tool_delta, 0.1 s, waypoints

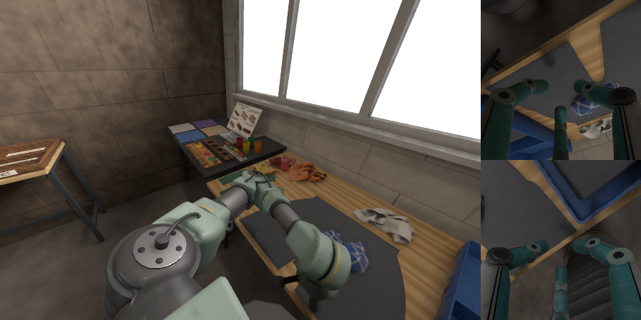R 326 529 24, 25 95 18, -53 29 -80, 38, tips 0 -27 147, 23 14 146, -23 14 147. L 206 531 197, 25 95 18, -58 0 82, 39, tips 0 28 147, 23 -13 147, -24 -14 147. Base. Head 54 32. Camera 1487, 0 53 85, 100 0 0

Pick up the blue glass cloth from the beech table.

R501500501500500500501i501500500m499500500 L499499500500501501501t500501500i500500500m500500500 B500567500 E498500
